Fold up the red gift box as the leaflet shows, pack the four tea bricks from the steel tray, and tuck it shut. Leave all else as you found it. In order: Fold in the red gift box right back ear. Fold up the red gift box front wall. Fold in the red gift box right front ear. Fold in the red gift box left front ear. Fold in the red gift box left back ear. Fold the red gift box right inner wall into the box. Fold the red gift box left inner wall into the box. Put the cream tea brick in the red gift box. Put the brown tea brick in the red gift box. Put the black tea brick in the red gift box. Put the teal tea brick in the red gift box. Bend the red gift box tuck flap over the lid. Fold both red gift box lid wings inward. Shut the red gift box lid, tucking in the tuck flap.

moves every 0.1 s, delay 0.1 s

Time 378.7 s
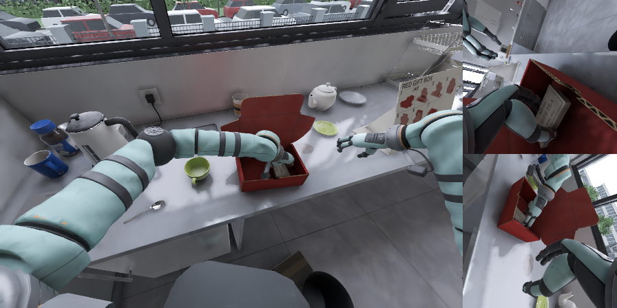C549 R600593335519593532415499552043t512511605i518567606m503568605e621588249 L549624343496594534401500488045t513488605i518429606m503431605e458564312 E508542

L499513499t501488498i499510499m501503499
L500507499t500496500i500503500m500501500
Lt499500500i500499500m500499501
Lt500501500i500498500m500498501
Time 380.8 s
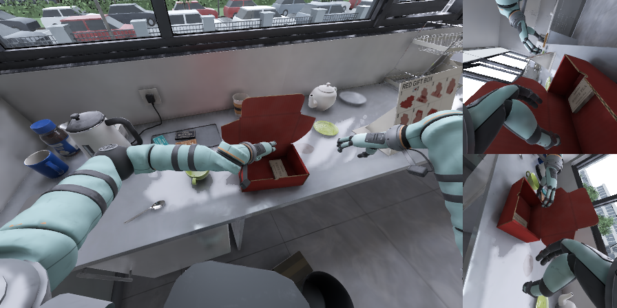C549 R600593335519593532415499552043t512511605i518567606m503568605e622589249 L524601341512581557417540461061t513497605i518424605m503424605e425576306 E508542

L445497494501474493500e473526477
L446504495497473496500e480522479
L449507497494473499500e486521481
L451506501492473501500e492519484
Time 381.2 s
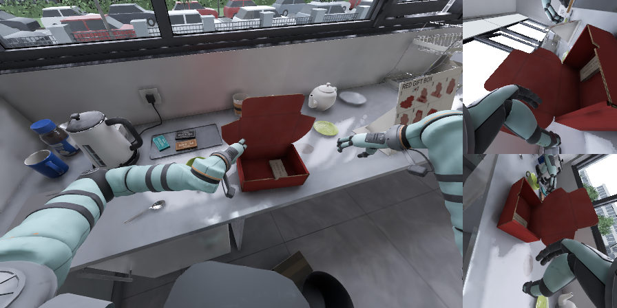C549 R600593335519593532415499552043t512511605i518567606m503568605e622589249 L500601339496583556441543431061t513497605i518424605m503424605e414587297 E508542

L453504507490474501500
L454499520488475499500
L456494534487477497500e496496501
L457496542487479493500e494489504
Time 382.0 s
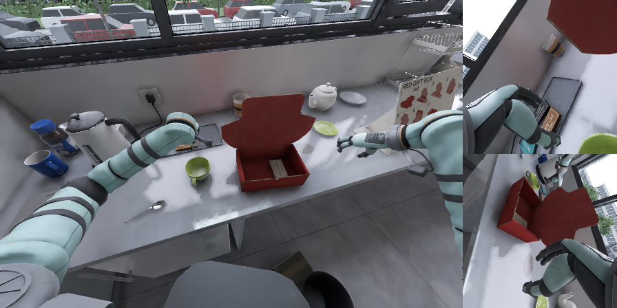C549 R600593335519593532415499552043t512511605i518567606m503568605e622589249 L461605367489599512506513401061t513497605i518424605m503424605e409585295 E508542

L464516535492484491500
L472518529494488493500
L480517521496491495500
L489512512498495497500
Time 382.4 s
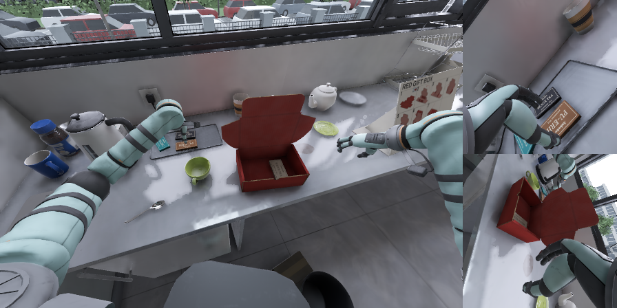C549 R600593335519593532415499552043t512511605i518567606m503568605e622589249 L449612380499600500526501403061t513497605i518424605m503424605e412583297 E508542

L496506504
L499502500
hold
hold
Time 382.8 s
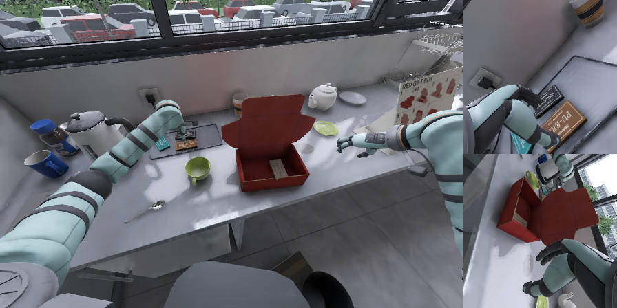C549 R600593335519593532415499552043t512511605i518567606m503568605e622589249 L448614381500600500527500404061t513497605i518424605m503424605e412584298 E508542

L498511500
L497522500500501500500
L498522500500502500500
L498518500
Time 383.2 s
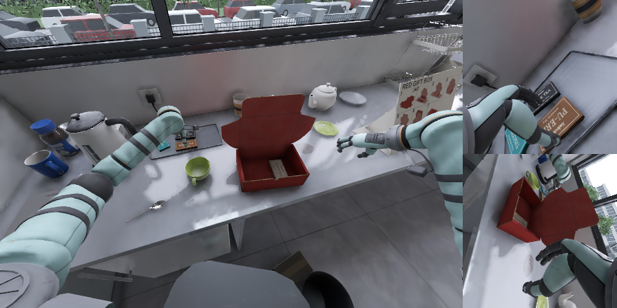C549 R600593335519593532415499552043t512511605i518567606m503568605e622589249 L448622381500600500526500403061t513497605i518424605m503424605e413586296 E508542

L498515499
L500512498
L500506499
hold
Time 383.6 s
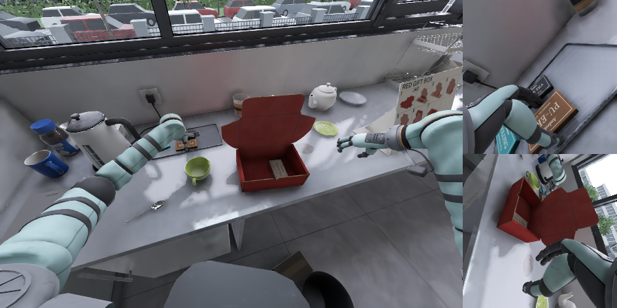C549 R600593335519593532415499552043t512511605i518567606m503568605e622589249 L447628382500600500526500403061t513497605i518424605m503424605e413588295 E508542

L500499499
Lt500498500i500504500m500503500
Lt500493500i500509500m500509500
Lt500489500i500506500m500511500
Li500506500m500505500
Lt500502500i500501500m500502500
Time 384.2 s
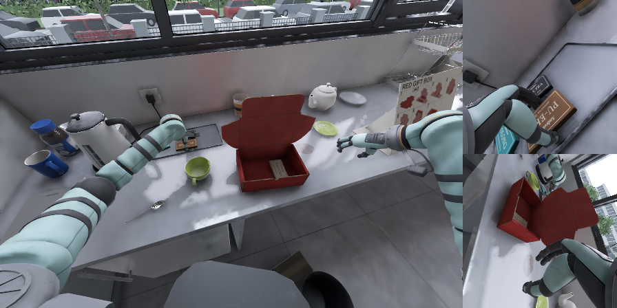C549 R600593335519593532415499552043t512511605i518567606m503568605e622589249 L447628382500600500526500403049t513493605i518430605m503431605e413588295 E508542

Lt500496500i500505500
Lt500489499i500508499m500504499
Lt501482498i499511499m500505499
L499498499
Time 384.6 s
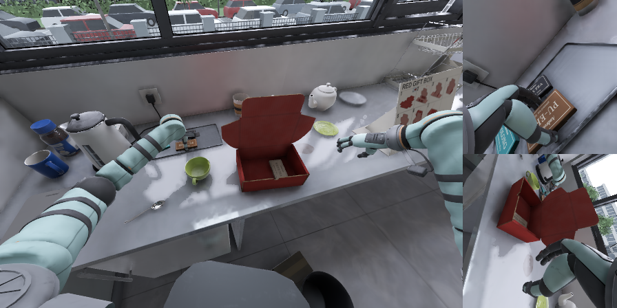C549 R600593335519593532415499552043t512511605i518567606m503568605e622589249 L447628382500600500526500403048t513493605i518432605m503432605e413588295 E508542

L499494499t501482498i499511499m500506499
L499489499m501507499
L500487499t501483498
L500488499
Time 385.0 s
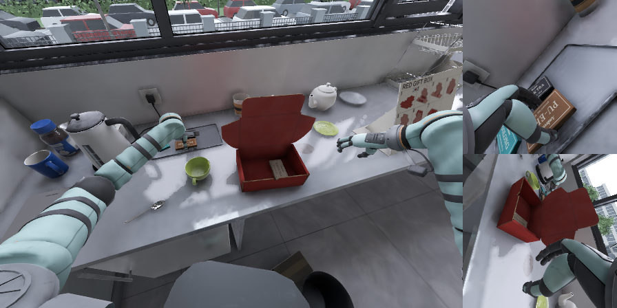C549 R600593335519593532415499552043t512511605i518567606m503568605e622589249 L447625381500600500526500403047t513492605i517432605m503432605e413587296 E508542

L500491499
hold
hold
hold
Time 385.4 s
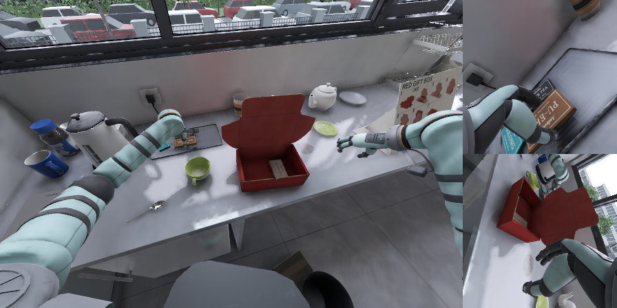C549 R600593335519593532415499552043t512511605i518567606m503568605e622589249 L447623382500600500526500403047t513492605i517432605m504432605e413587296 E508542

L505486491500504500500
L512475481500509499500
L519472473499515499500e486493496
L526473466498520499500
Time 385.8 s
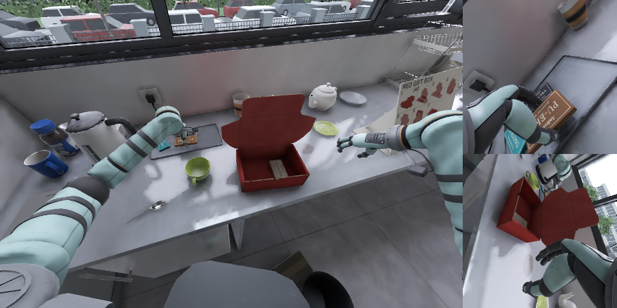C549 R600593335519593532415499552043t512511605i518567606m503568605e622589249 L452615375501600500513500401047t513492605i517432605m504432605e408585294 E508542

L532475460498524499500
L535478457498526499500
L537481455497527498500
L539485455496527498500
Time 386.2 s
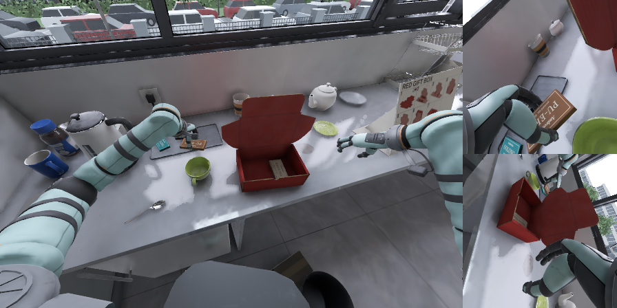C549 R600593335519593532415499552043t512511605i518567606m503568605e622589249 L468605357501600497475498403047t513492605i517432605m504432605e404583292 E508542

L541489455496527499500
L544492457497526499500
L549493466498526499500
L554494476500527499500e534507516
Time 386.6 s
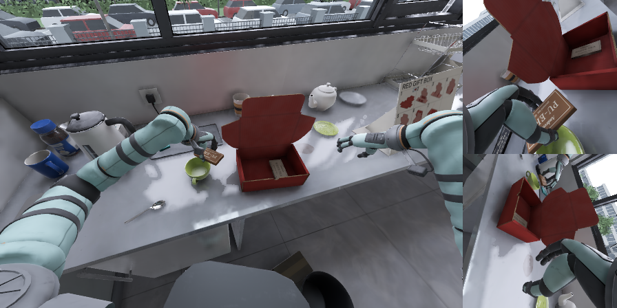C549 R600593335519593532415500552043t512511605i518567606m503568605e622589249 L487602339500600493439495421047t513492605i517432605m504432605e409583296 E508542

L558495488501527499500e544507518
L560496499502525499500e550504519
L561500506503523499500e553502516
L560505508503521499500e554501511
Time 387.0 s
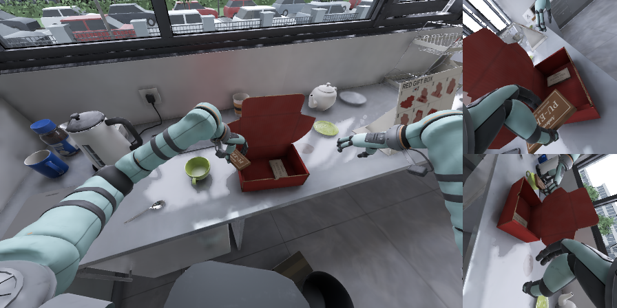C549 R600593335519593532415500552043t512511605i518567606m503568605e622588249 L513601338499600496414497449047t513492605i517432605m504432605e430585304 E508542

L559509508502520498500e555500506
L557513506502519498500
L553518505502517499500
L546521505502514499500e544489500
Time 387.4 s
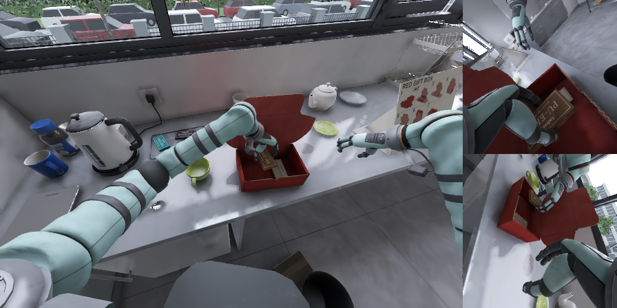C549 R600593335519593532415499553043t512511605i518567606m503568605e622588249 L538608342499600498403499476047t513492605i517432605m504432605e454583306 E508542

L535524504502511499500e533491498
L523525502501507499500
L512522501501504499500
L504517500
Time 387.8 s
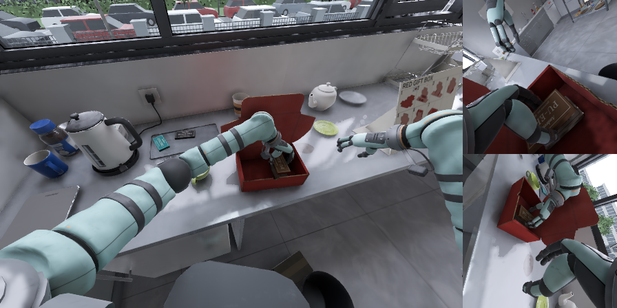C549 R600593335519593532415499552043t512511605i518567606m503568605e621588249 L550618343499600500401499488047t513492605i517432605m504432605e465581304 E508542

L500515499
L499513499t500487499i500509499m499505499
L499506499t500496500i500503500m500502500
Lt500501500i500499500m500499500
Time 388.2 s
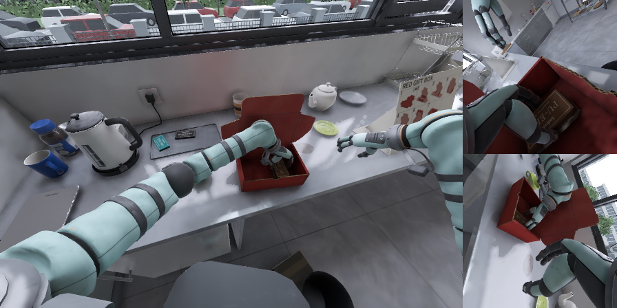C549 R600593335519593532415499552043t512511605i518567606m503568605e622588249 L551624344500600500401500488048t513492605i518432605m503432605e466584303 E508542

Lt500501500i500498500m501498500
Lt500501500i500498500m500498500
Lt500502500i500497500m500497500
Lt500505500i500494500m500495500
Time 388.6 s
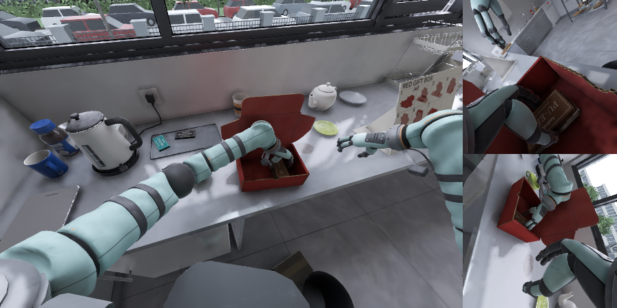C549 R600593335519593532415499552043t512511605i518567606m503568605e622588249 L550624344500600500401500488052t513494605i518430605m504430605e466584303 E508542

Lt500504500m500495500
Lt500502500
hold
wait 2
L493486498500499500500
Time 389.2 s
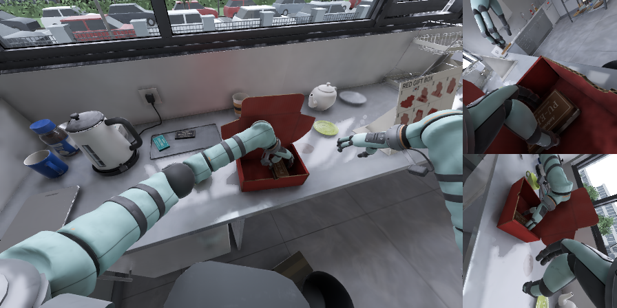C549 R600593335519593532415499552043t512511605i518567606m503568605e621588249 L550624344500600500401500488060t513497605i518424605m504425605e466584303 E508542

L486474498500498500500
L477471497499496501500
L470472496499495501500
L462473496499493502500
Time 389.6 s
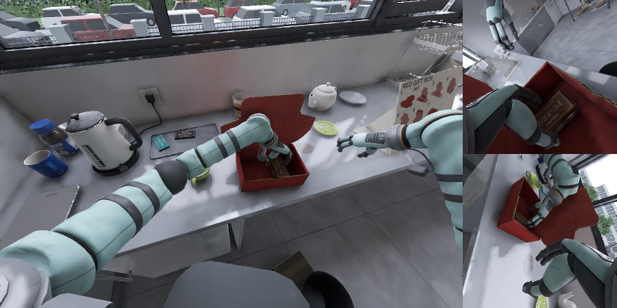C549 R600593335519593532415499552043t512511605i518567606m503568605e621588249 L543614343499600500401499483060t513497605i518424605m504425605e456583306 E508542

L455475496499491502500
L448478495499490502500
L444481494500490501500
L443484494500489500500
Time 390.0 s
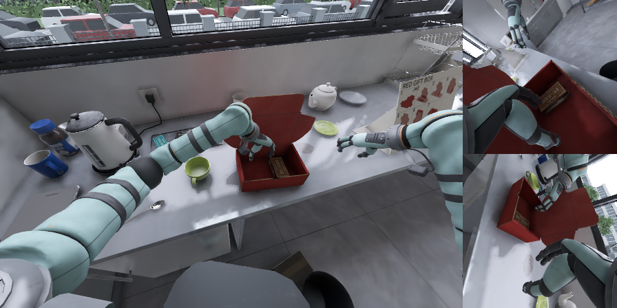C549 R600593335519593532415499552043t512511605i518567606m503568605e622588249 L523604341497600499405497470060t513497605i518424605m504425605e435581307 E508542

L442488493500488500500
L441491494502487499500
L441495496503486497500e449505474
L442501503504483496500
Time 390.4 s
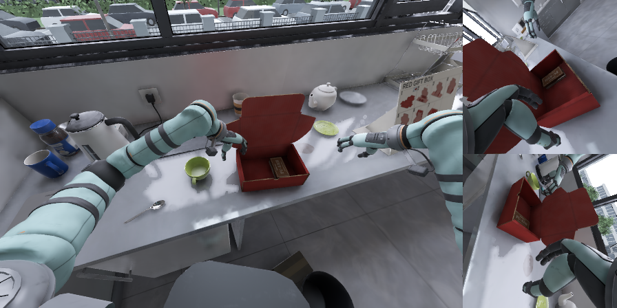C549 R600593335519593532415499552043t512511605i518567606m503568605e622588249 L498600339499600502412500452060t513497605i518424605m504425605e412582298 E508542

L446507512504480496500
L456510527501478498500
L466510541497477501500
L473509550495477502500
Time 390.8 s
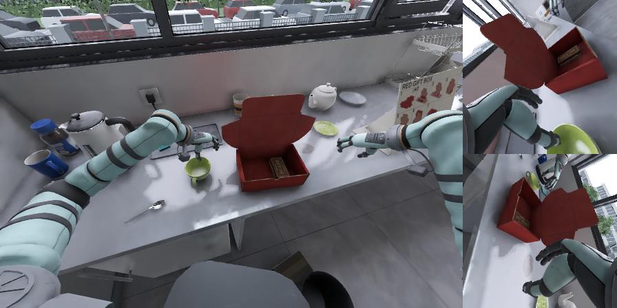C549 R600593335519593533415499552043t512511605i518567606m503568605e622589249 L477604348502600505431505428060t513497605i518424605m504425605e402583291 E508542

L477507553495477503500e519496517
L476506551496476502500
L472505549498475502500
L468504547500475501500
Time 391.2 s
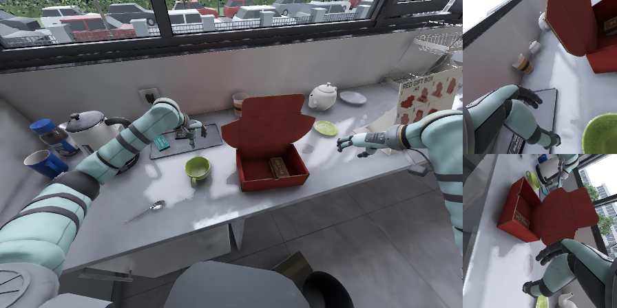C549 R600593335519593532415499552043t512511605i518567606m503568605e622588249 L465607370499600497461497408060t513497605i518424605m504425605e409580298 E508542

L467504544501475501500
L466505541502475500500
L466506537503477500500
L471509530503481500500
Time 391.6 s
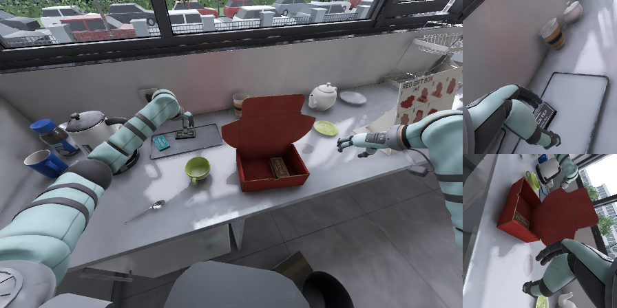C549 R600593335519593532415499552043t512511605i518567606m503568605e622588249 L451610390500600497498497400060t513497605i518424605m504425605e416576303 E508542

L479510522503486501500
L489507512502493501500
L497503503
L500500500501499500500
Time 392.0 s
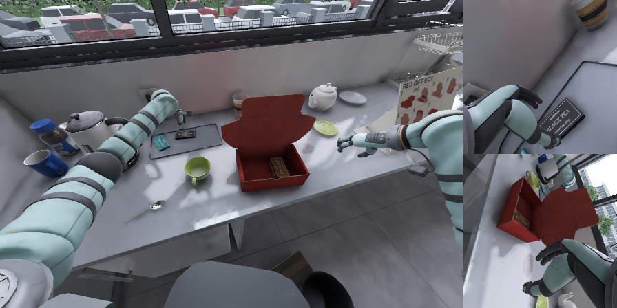C549 R600593335519593532415499552043t512511605i518567606m503568605e622588249 L443614398500600499514499401060t513497605i518424605m504425605e420575305 E508542

hold
hold
hold
hold
L499510499500501500500
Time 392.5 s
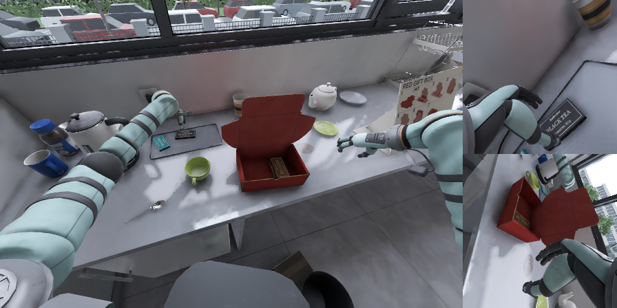C549 R600593335519593532415499552043t512511605i518567606m503568605e622588249 L443615399500600500515500401060t513497605i518424605m504425605e421575305 E508542

L498521500500502500500
L499521500500502500500
L499517499
L499514499
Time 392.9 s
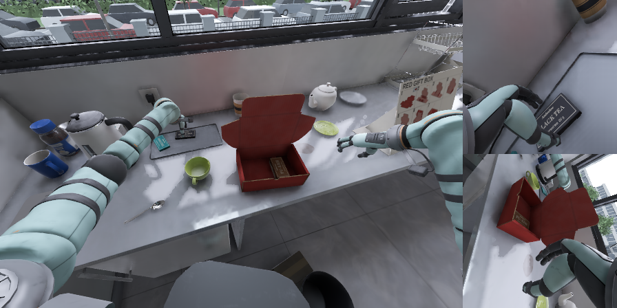C549 R600593335519593532415499552043t512511605i518567606m503568605e622588249 L443624399500600500513500401060t513497605i518424605m504425605e422578305 E508542

L499512499
L500506498
hold
L499499498500501500500
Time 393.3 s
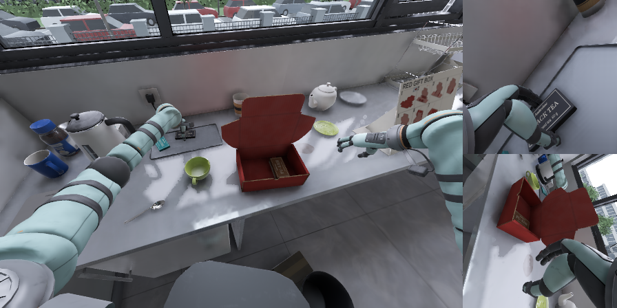C549 R600593335519593532415499552043t512511605i518567606m503568605e622588249 L443627399500600500513500401061t513497605i518424605m503424605e423579305 E508542

L499499499t500498500i500503500m500503500
L499499499500500500500t500492500i500508500m500509500
Li500507500m500508500
Lt500496500i500503500m500502500
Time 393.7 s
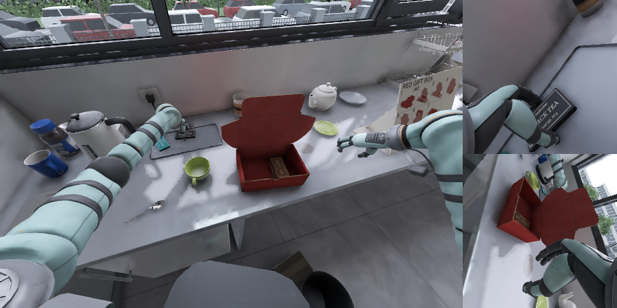C549 R600593335519593532415499552043t512511605i518567606m503568605e622588249 L442627399500600500512500401050t513493605i518430605m504430605e423579305 E508542

Lt500490500i500506500m500502500
Lt501484498i500510499m500504499
L500498499
L500494499t501484498i500511499m500507499
L500489499t501484498i500512499m500508499
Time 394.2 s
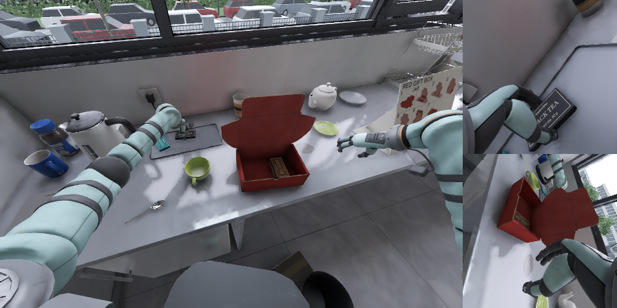C549 R600593335519593532415499552043t512511605i518567606m503568605e622588249 L442627399500600500512500401047t513490605i518431605m504430605e423579305 E508542

L500487498
L500487498m500507499
L500491498
hold
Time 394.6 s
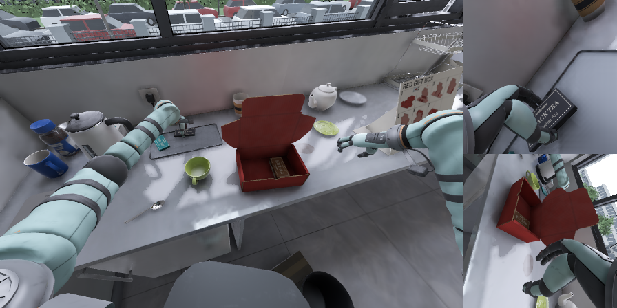C549 R600593335519593532415499552043t512511605i518567606m503568605e622588249 L443623399500600500512500401047t513491605i518431605m503431605e422578305 E508542

L499498499
hold
L501496497500501500500
L508487490500504500500
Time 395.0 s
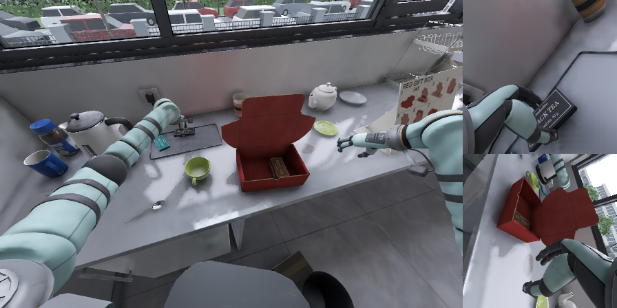C549 R600593335519593532415499552043t512511605i518567606m503568605e622588249 L443622399500600500512500401047t513491605i518431605m503431605e422578305 E508542

L515478481499509500500
L523475471499515500500
L530476464498520500500
L534477459498523500500e484500492
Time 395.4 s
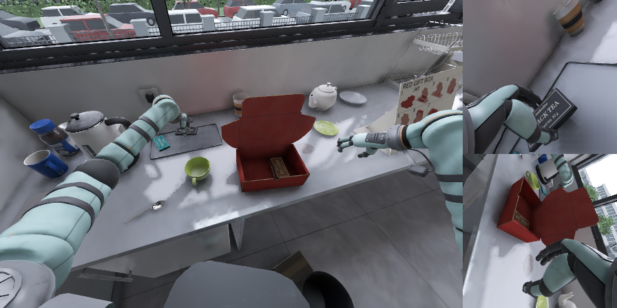C549 R600593335519593532415499552043t512511605i518567606m503568605e622588249 L451614390499600499495499400047t513491605i518432605m503431605e414580301 E508542

L536479454498526500500
L534483450498527500500
L531485448499526499500
L528487444500526499500
